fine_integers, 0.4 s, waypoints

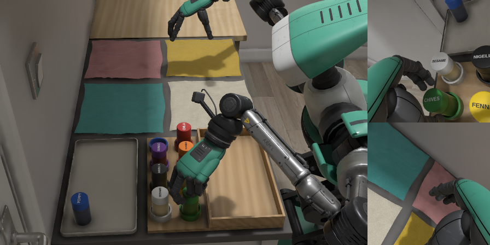R 498 -283 161, 0 0 -100, 100 0 0, 96, tips 15 -12 123, 21 106 124, 4 106 125, -13 107 122, -28 104 102. L 543 291 90, -1 0 -100, -83 -56 1, 46, tips 15 -16 124, 24 -77 125, 6 -77 125, -10 -40 66, -22 -39 59. Base. Camera 617 1008 863, -6 -78 -63, -100 7 1
49754,-28286,16142,-22209,-22209,14,9600,1496,-1202,12307,2111,10563,12425,395,10632,12533,-1254,10667,12163,-2814,10435,10223,54316,29109,8998,27696,-14714,-87,4588,1485,-1607,12440,2352,-7698,12528,576,-7692,12500,-966,-4026,6551,-2160,-3855,5926,0,0,0

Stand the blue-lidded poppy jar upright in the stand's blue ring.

49735,-28291,16141,-22208,-22210,11,9600,1492,-1200,12307,2112,10562,12425,393,10631,12533,-1256,10666,12164,-2815,10434,10224,55758,29083,12943,27699,-14718,-85,4596,1496,-1534,12442,2446,-7706,12527,676,-7793,12500,-968,-4029,6591,-2133,-3854,5916,-17,55,3
